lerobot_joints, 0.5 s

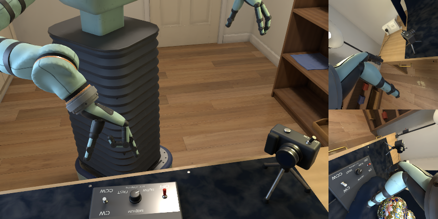R joints 11 73 -9 94 91 -58 -32, 486 -495 170, 26 -36 -90, 70 71 -9, 61, tips 13 -11 103, 13 89 104, 5 37 62. L joints 112 30 -96 84 -128 77 -117, 560 -29 314, 0 0 -100, -100 0 0, 81, tips 13 10 103, 18 -89 104, 3 -89 105. Torso joints 289. Camera 826 -790 592, -47 67 -58, 82 57 -1
{"right_j1.pos": 11.4, "right_j2.pos": 73.4, "right_j3.pos": -8.7, "right_j4.pos": 93.6, "right_j5.pos": 91.5, "right_j6.pos": -57.8, "right_j7.pos": -31.8, "right_grip.pos": 75, "right_thumb_x.pos": 12.7, "right_thumb_y.pos": -10.6, "right_thumb_z.pos": 103.2, "right_index_x.pos": 13.0, "right_index_y.pos": 88.8, "right_index_z.pos": 103.9, "right_middle_x.pos": 5.0, "right_middle_y.pos": 36.7, "right_middle_z.pos": 62.4, "left_j1.pos": 111.7, "left_j2.pos": 30.3, "left_j3.pos": -96.0, "left_j4.pos": 83.9, "left_j5.pos": -127.7, "left_j6.pos": 77.1, "left_j7.pos": -117.3, "left_grip.pos": 100, "left_thumb_x.pos": 12.7, "left_thumb_y.pos": 10.3, "left_thumb_z.pos": 103.3, "left_index_x.pos": 17.8, "left_index_y.pos": -89.0, "left_index_z.pos": 104.3, "left_middle_x.pos": 3.4, "left_middle_y.pos": -89.5, "left_middle_z.pos": 105.3, "t1.pos": 289.3}

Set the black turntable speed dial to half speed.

{"right_j1.pos": 12.1, "right_j2.pos": 56.7, "right_j3.pos": -3.5, "right_j4.pos": 82.4, "right_j5.pos": 104.0, "right_j6.pos": -67.6, "right_j7.pos": -64.0, "right_grip.pos": 75, "right_thumb_x.pos": 12.6, "right_thumb_y.pos": -10.3, "right_thumb_z.pos": 103.3, "right_index_x.pos": 13.8, "right_index_y.pos": 89.0, "right_index_z.pos": 104.3, "right_middle_x.pos": 4.8, "right_middle_y.pos": 36.2, "right_middle_z.pos": 63.2, "left_j1.pos": 111.8, "left_j2.pos": 30.2, "left_j3.pos": -96.0, "left_j4.pos": 83.9, "left_j5.pos": -127.6, "left_j6.pos": 77.2, "left_j7.pos": -117.4, "left_grip.pos": 100, "left_thumb_x.pos": 12.7, "left_thumb_y.pos": 10.3, "left_thumb_z.pos": 103.3, "left_index_x.pos": 17.8, "left_index_y.pos": -89.0, "left_index_z.pos": 104.3, "left_middle_x.pos": 3.4, "left_middle_y.pos": -89.5, "left_middle_z.pos": 105.3, "t1.pos": 288.7}
